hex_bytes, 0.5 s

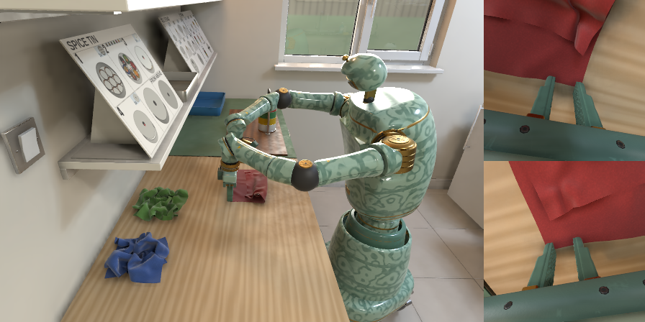R -18 662 1162, 0 100 -1, -6 -1 -100, 25. L -32 662 962, 0 100 1, -1 1 -100, 26. Base. Camera 676, 1 47 88, 100 -2 0

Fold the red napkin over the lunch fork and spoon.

8038237FB807800802D957FC7E07FB7F17FB805D99800800800
